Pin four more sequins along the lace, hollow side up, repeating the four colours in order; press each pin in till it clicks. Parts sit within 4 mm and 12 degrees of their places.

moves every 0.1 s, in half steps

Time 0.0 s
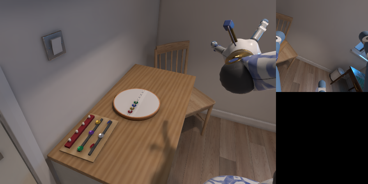C535 R582547383546507588588490454142t500418647i571541647m429541647e598505273

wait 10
R498502501t500506500i495497500m505497500
R494504500t500512500i490494500m510494500
Rt500511500i490494500m510494500
Rt500509499i491495499m509495499
Rt500506500i491495500m509495500
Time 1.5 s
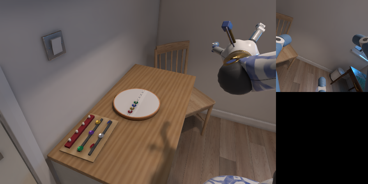C535 R581548383546507588588490454122t500431647i560534647m440534647e598504273

Rt500505500i490495500m510495500
Rt500506500i490494500m510494500
Rt500507500i490494500m510494500 B501499502
Rt500508500i490494500m510494500 B505492510
Rt500508500i490494500m510494500 B513480523
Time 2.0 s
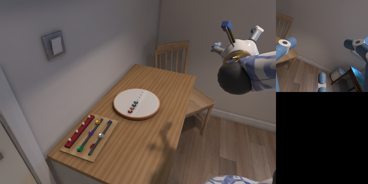C535 R580548384545507589589490455094t500441647i545526647m455526647e598504275

R502502506t500508500i490494496m510494496 B522467537
Rt500508500i490494492m510494492 B529458548
Rt500508500i490494488m510494488 B533453556
Rt500510498i490494489m510494489 B534452558
Rt500512493i490495493m510495493 B533454555
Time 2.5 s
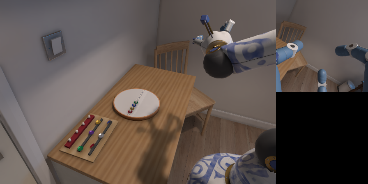C535 R567548406529507595595490471060t500453646i529517636m471517636e604504301

Rt500512490i491495497m509495497 B530458550
Rt500512488i495497499m505497499 B523466539
Rt500511492i496497500m504497500 B515477527
Rt500508496 B507489513
Rt500506499
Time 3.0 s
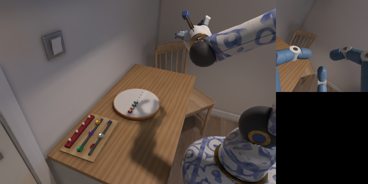C535 R555548420517507598598490484034t500472633i520512633m480512633e604504320

Rt500505500
Rt500495501i497499498m503499498
Rt500503500i499500500m501500500
hold
Rt500505499i501501501m499501501
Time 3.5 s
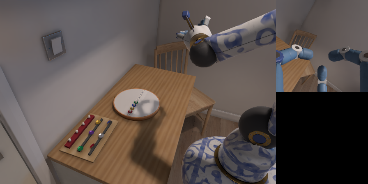C535 R555548420517507598598490484029t500475633i519511632m481511632e604504320

Rm499500500
hold
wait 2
R495500503500502506500
R488504508496506518500
R478508512495510528500
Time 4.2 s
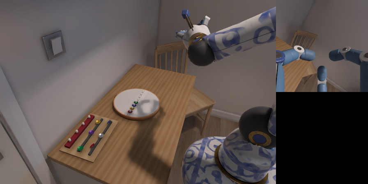C535 R554548420518509598598495482029t500477633i519511633m480511633e603504321

R467512517494516541500
R456518520491522552500
R443530520490528563500
R430540517490534571500
R416554512492542577500
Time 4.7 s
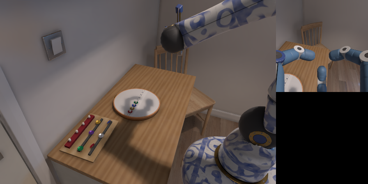C535 R542555425530529591582540460029t500477633i519512633m480511633e587501333

R404568503491550581500
R392582492491558581500e388524561
R384594477490564579500e380536555
R372606462492572577500e377548550
R368616449491578573500e378562547
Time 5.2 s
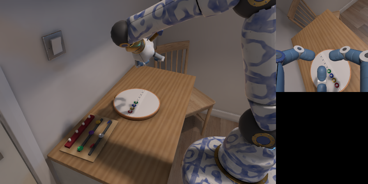C535 R513579420542562566505571430029t500477633i519512633m480511633e556509350

R369620436491580565500e382574538
R369622423488582557500e388584530
R373620414488582547500e396590522
R381618406488582539500e407596515
R393610403487576530500e421594507
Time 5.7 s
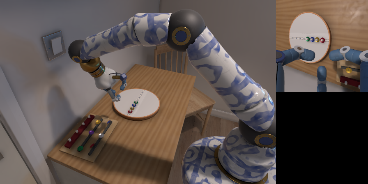C535 R479612398542587527427550453029t500477633i519512633m480511633e526532357

R408598405486570525500e436590503
R420586410486564518500e448584500
R434574418487554512500e458576497
R448560429489544507500
R462546444491534505500
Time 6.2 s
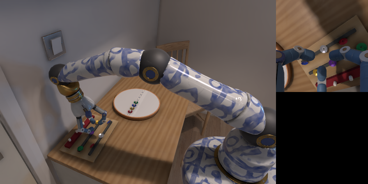C535 R459634374536593496407536495029t500477633i519512633m480511633e512555356

R473530462493524504500
R486516479495514503500
R495506491
hold
R501498502500502500500
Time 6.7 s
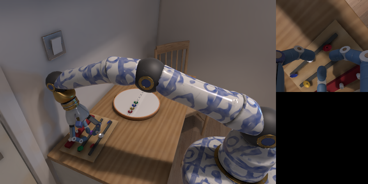C535 R455639368534593488406534504029t500477633i519512633m480511633e510560356

hold
R501502502500500500500
R499512498
R501526496
R500540494
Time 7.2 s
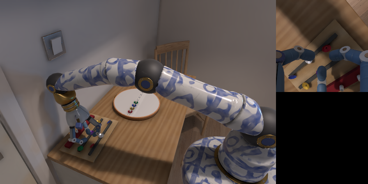C535 R455642368534593488406535505029t500477633i519512633m480511633e510561356

R502548491
R502548493
R503538497
R504526499
R504518499
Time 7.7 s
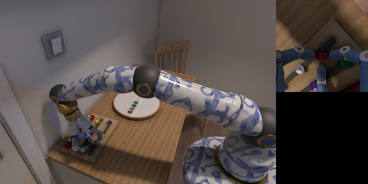C535 R455651366533594489406534505028t500477633i519512633m481510631e508565356

R505518497m499502502
hold
Rm499503503
Rm499504504
hold
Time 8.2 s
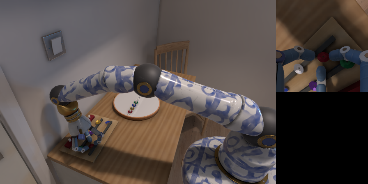C535 R455652367532594490406533506028t500477633i519512633m482509630e508564355

Rt500504500i497498500m500503503
Rt500505500i496497500m505499502
Rt500505500i495497500m507498502
Rt500504500i495497500m503500502
Rt500504500i495497500m504500501
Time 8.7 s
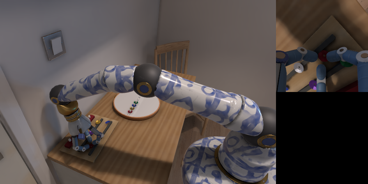C535 R455652367532594491406532506019t500483633i515509633m483508632e509564355

R509516494t500504500m504499500
hold
hold
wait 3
Rt500501499i498499498m502501499
Rt500503498i496497497m504499498
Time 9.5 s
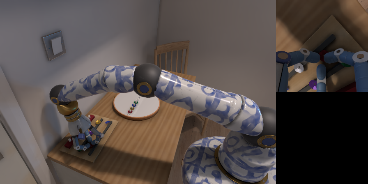C535 R455652367532594491406533506013t500487632i510506632m484508631e509564355

Rt500503498i496497497m505499498
Ri497498498
hold
hold
Rt500499500i501501500m504499500
Rt500495501i505503502m501501501
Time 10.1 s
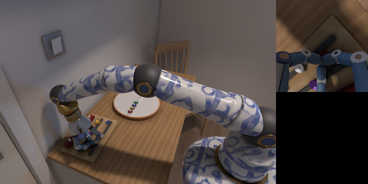C535 R455652367532594491406533506008t500490631i507504630m484508630e509564355

Rt500490502i511506503m498503502
Rt500489502i511507503m497503503
Rm497504502
Ri504503500m497504503
hold
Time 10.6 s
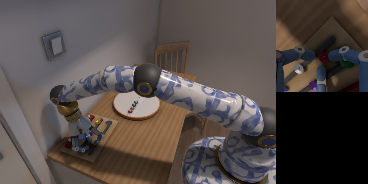C535 R455652367532594491406533505027t500478633i519511633m482509630e509564355

Rm497504504
R503504497m497505504
R501488498m497505505
R498472501m498505504
R495460503m500502502
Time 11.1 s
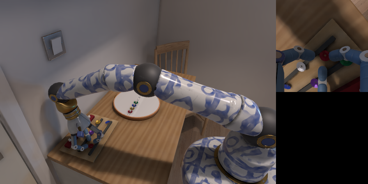C535 R455648366533594489406534505031t500477633i519511632m479514635e509564355

R497466503m501499498
R498484501m501497498
Rm501498498
hold
hold
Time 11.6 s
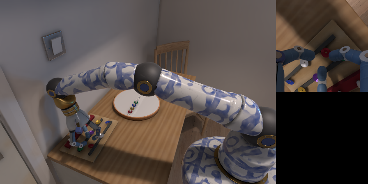C535 R454645367534593488406534505030t500477633i519511632m480512633e509563355

R500498500506506500500t500495499i505503500m496502499
R500496500513514503500t500490501i510506502m491505501
R502494499520522505500t500487506i514508509m486508508
R501492498524526506500t500484514i516509514m484509514
R501490498526528505500t500487512
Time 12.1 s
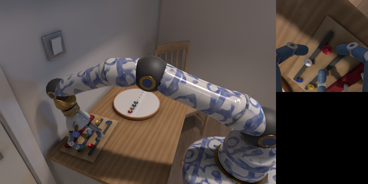C535 R454643367529596498408529526065t500461642i535521643m464521643e510557352

R499488498525530508500
R500488500525530510500i502501502m498501502
R502486501525530510500
R502486499525530510500
R500484500524528512500t500499500
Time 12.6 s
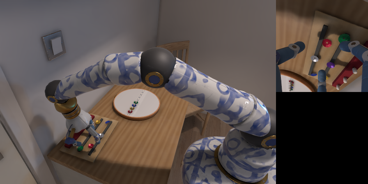C535 R454640367522597512418512555075t500456646i539523647m460523647e513548343

R501482502524528512500
R501482504522530513500t500499500
R501484504523530515500
R500484506523528517500
R500486508523528517500
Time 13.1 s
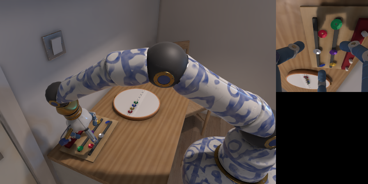C535 R454636369514595527435488575075t500455647i539523647m460523647e516541334

R501488512521528517500
R501494512519530518500
R501498512519528518500
R501502512520528520500
R501502510520528521500
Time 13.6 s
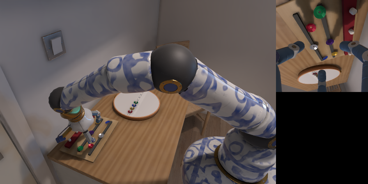C535 R454635372508591541461465585075t500455646i539523647m460523647e517539326

R500504508520526521500
R500504506518526522500
R501504504519526524500
R501504504517526524500e503514449
R501504502514520521500
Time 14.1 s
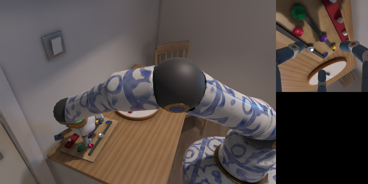C535 R454636374500584554492446584075t500455646i539523647m460523647e518541315

R500504500510514516500
R502502501506508507500
hold
R500500500
hold
R500502500
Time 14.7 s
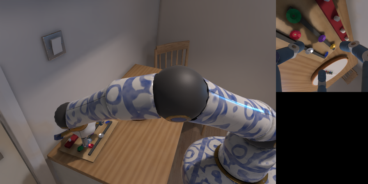C535 R454636374499582557498443582075t500455646i539523647m460523647e518543311

R501516498
R505530497
R505532497
R502528499
R500522500
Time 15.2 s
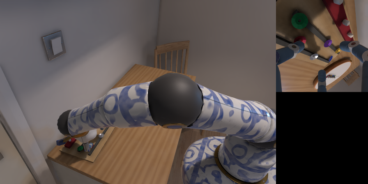C535 R455643374499582557498443582075t500455646i539523647m460523647e517546310

R499516498
R496508493501500502500
R491504488
R488502478
R487502468t500497501
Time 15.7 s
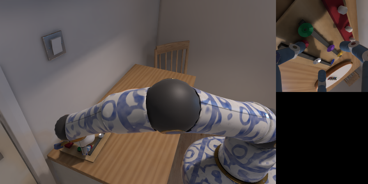C535 R453644370499582557499443582074t500457646i539523647m460523647e516548309

R487500460
R487500460t500496501
R489502468t500495501
R491500475
R494494487
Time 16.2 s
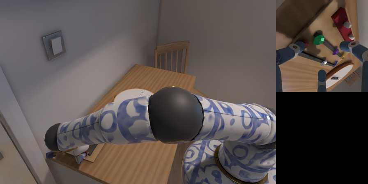C535 R450644362499582557499443582074t500456647i539523647m460523647e516550305

R499488496t500495500
R500484500t500496500
R500484500t500501500
R500490500t500502500
Rt500503500
